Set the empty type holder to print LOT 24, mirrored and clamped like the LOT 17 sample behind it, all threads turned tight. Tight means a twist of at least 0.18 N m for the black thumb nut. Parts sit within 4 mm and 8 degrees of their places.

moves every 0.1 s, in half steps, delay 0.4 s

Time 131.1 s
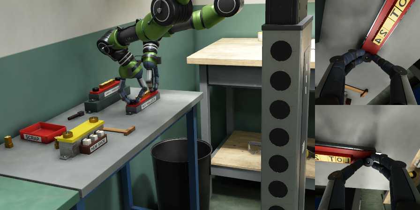C518 R488622684501600500531499595017t500483645i512516646m488516646e568539672 L470622645499600501599501488016t500518645i512486646m488483646e511534589

R500498500502612502500t500514495i500490496m500489496 L498498496498606500500t500487495i500510497m500512496
R500498500500558502500t500506498i500495498m500495498 L498498496498556500500t500494498i500504498m500505498
R500498498500490502500t500499500i500501500m500501500 L498498498500492502500t500501500i500500499m500499500
R500498498500432502500t500498500i500502500m500502500 L498498498500436502500t500502500i500499500m500499500
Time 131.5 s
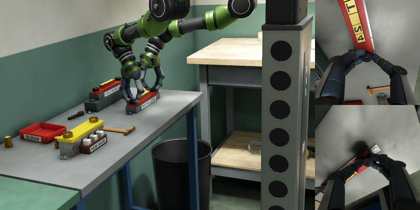C518 R488622685502600500590499544016t500483644i512516646m488516646e580540667 L470622645500600501565501424016t500518645i512486646m488483646e509531596

R500498496502394502500t500497500i500503500m500503500 L498498500500400502500t500503500i500498500m500498500
R500498496500376502500 L500498500500380500500t500503500i500498500
R500496496498366502500 L500498500502372500500t500502500
R502496496498364500500i500502500m500502500 L502498500502368500500
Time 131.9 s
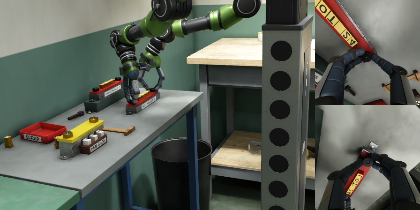C518 R488622685501600499598499520019t500481645i512517646m488517646e584540666 L470622644500600500544500410019t500518645i512485646m488481647e511531598

R504496496498362500500t500499500i500502500m500502500 L502498500502368500500t500499500
R504498498498362500500m500502500 L504498500502370500500t500499500i500497500
R504498498498362500500t500499501 L502498500502370498500t500501500m500499500
R504498500498362498500t500503501i500496500m500495500 L502498502502370498500t500497501i500503501m500505500
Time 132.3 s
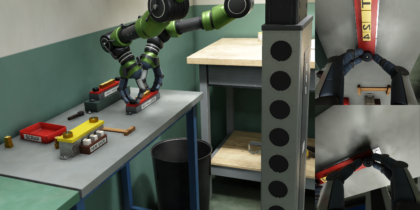C518 R488622685501600501562499579024t500479645i512519646m488519646e577540668 L470622645499600500590501457023t500522645i512482646m488479647e509532595

R504498500500364498500m500495500 L502498502502370498500i500503501
R504496500500374498500t500505500i500496500m500495500 L502498500502380500500i500504500m500505500
R504496498500412498500t500502499i500499500m500499500 L502498500502416500500t500498499m500503499
Rt500508497i500495498m500495498 Lt500492496i500506497m500507497
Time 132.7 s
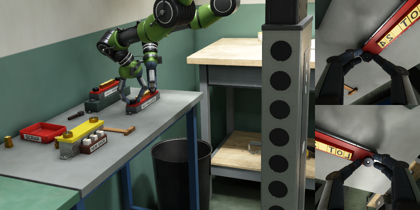C518 R488622684499600501486499599026t500478645i512521646m488521646e564538673 L470622645499600500595501531024t500521645i512480646m488479647e513535587

R502498498500484498500t500514494i500490496m500490496 Lt500486494i500510496m500512495
Rt500515493i500487495m500488495 L502498500500496500500t500486494i500511496m500513495
Rt500514494m500488495 Lt500486494i500512496m500514495
Rt500514494i500487495m500487495
